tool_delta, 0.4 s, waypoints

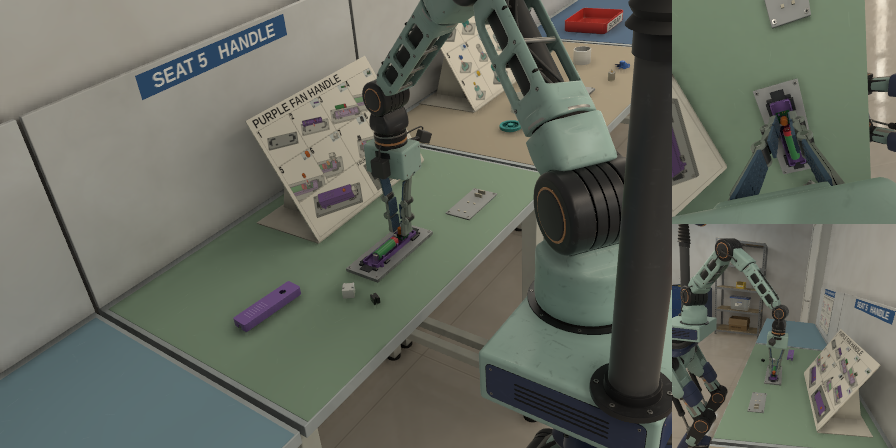R 27 736 1203, 0 100 -1, 76 0 -65, 19. Base. Camera 785, -7 51 86, 99 14 0

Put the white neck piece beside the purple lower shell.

R498500491500500500501 B500500500
